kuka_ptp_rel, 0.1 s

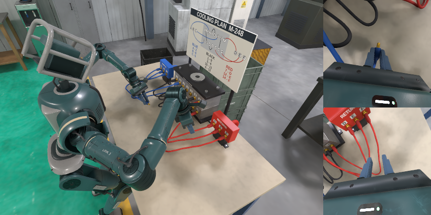R joints 124 65 -102 108 -91 93 60, 474 -344 210, 36 -13 -92, -34 -94 0, 28. L joints 101 51 -108 123 -94 44 9, 427 82 54, 26 -52 -82, -90 -44 0, 16. Torso joints 322. Base. Camera 118 -764 808, 33 67 -67, 90 -44 1

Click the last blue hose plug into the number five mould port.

L: PTP_REL {A1 1.87, A2 1.90, A3 1.19, A4 1.01, A5 2.77, A6 2.57, A7 -1.37}
L: GRIP(0.0)
